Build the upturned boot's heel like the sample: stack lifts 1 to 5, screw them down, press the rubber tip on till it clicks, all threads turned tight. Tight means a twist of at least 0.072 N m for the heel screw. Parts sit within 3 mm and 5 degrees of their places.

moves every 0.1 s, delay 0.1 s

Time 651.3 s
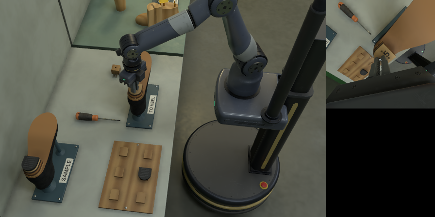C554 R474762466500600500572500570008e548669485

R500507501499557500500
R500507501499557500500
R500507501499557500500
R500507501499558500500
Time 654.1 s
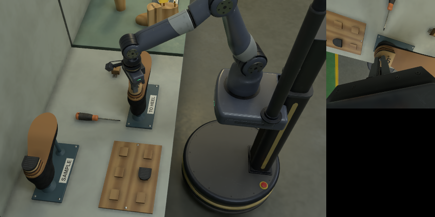C554 R474762466500600500455500589007e549669486

hold
R501497501499499500510
R501497501499499500506
R501498501500500500500
hold
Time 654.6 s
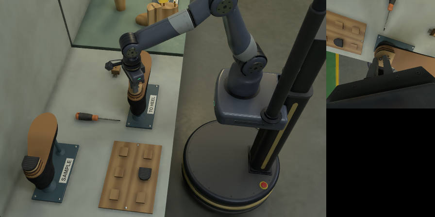C554 R474761466500600499455500589013e549668486

R501497500500498500500
R502489499501495500500
R503487493502486501500
R504493485503470502500
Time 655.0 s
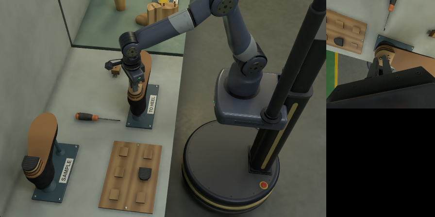C554 R474758465499600501450499586013e550668485

R504499478505457503540
R505500474506451503540
R505499472506448503540
R505500472506447503540
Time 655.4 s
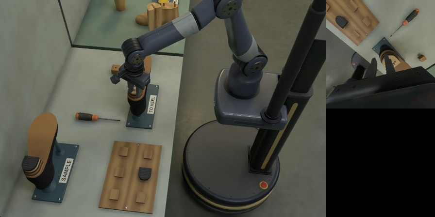C554 R475758455493600506408492538033e552668480

R505501473507446503533
R505502473507446503500
R504504474508448502500
R504507476509448502500
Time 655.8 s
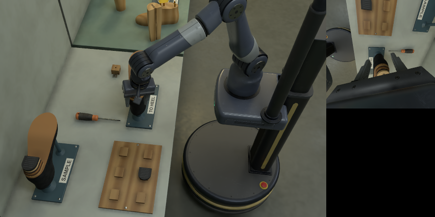C554 R477759442483598507411488457069e555668475

R504511477511448501500
R504513479512448501500
R504515480513448501500
R503517481514448502500
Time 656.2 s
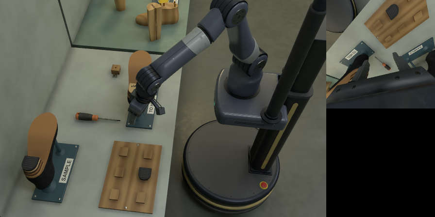C554 R478764432476597508469500405071e554669470

R503520481516448502500
R503521482517448502500
R502521483516449502500
R502522483516450502500
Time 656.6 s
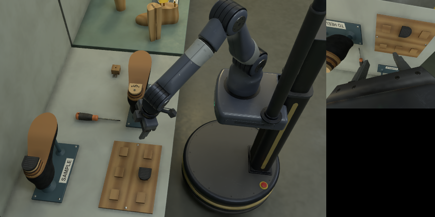C554 R479773423466594509545524414071e553673464

R503522483518450502500
R503522482521450501500
R503522483523452501500
R503522483525453501500
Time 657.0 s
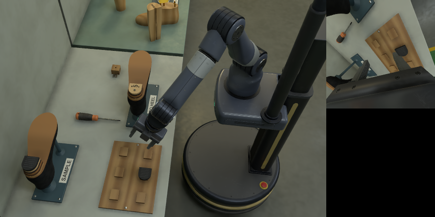C554 R480783415459591508588542479071e551678456

R503521484526454501500
R503521484526454501500
R503521483526454501500
R502521483526454501500
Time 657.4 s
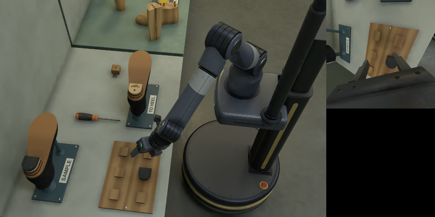C554 R481793408451586511574535557071e550685446

R502520484524457501500
R502518486521463501500
R502513489515472501500
R502508494510482501500
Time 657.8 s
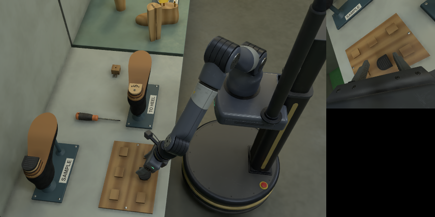C554 R482802400444582509526507596071e549691440

R501503497505490500500
hold
R501499501500500500500
R501499501
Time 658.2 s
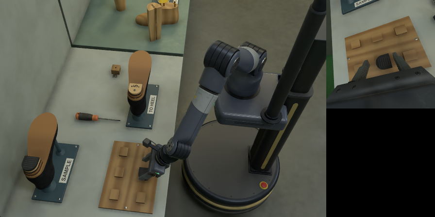C554 R482803399443582507513500599071e549692439

hold
R500503501
R500510501
R500515502
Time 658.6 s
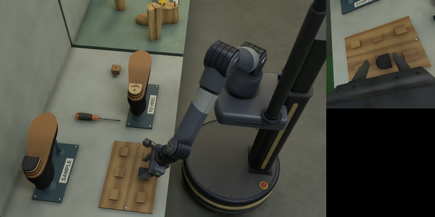C554 R482805399443582507513500599071e548693439

R500516502
R500514501
R500511500
R500506501
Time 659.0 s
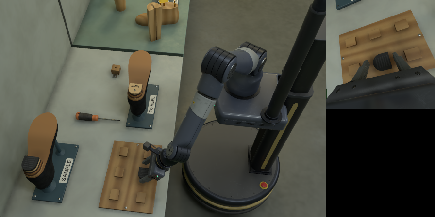C554 R482811399443582507513500599071e546697436

R501502501
hold
hold
R500499501500500500468
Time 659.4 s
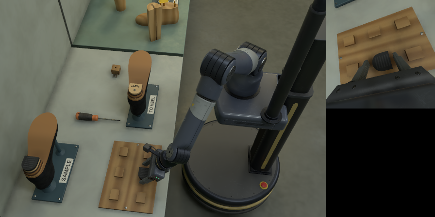C554 R482813399443582507513500599071e546698436

hold
hold
hold
hold
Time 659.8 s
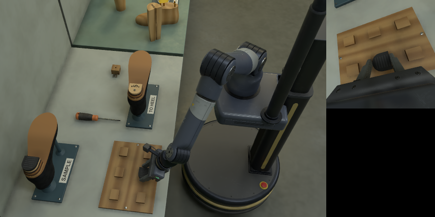C554 R482813399443582507513500599051e546698436

hold
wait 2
R501488501
R500476503
R499466511
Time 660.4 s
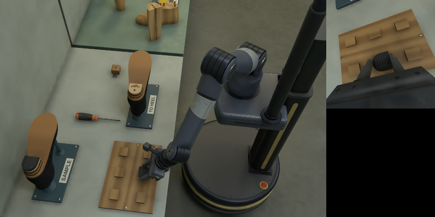C554 R482808399443582507513500599051e548694438

R497460519
R496456526
R495456530
R495456532
